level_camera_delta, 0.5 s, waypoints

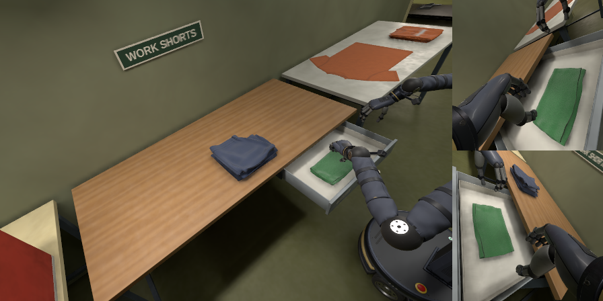R 668 787 925, -14 99 0, -99 -14 11, 60, tips 15 9 125, 21 85 126, 4 85 125, -12 85 122, -28 87 109. L 445 826 729, -1 96 28, -7 27 -96, 40, tips 15 -20 124, 21 -74 125, 4 -74 125, -12 -75 121, -27 -78 109. Base. Camera 1013, -11 69 71, 99 16 0

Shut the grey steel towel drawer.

R551469526499534496500t500500500i500500500m500500500r500500500l501500500 L550488507508461500501t500500500i500500500m500500501l500500500 B500500500
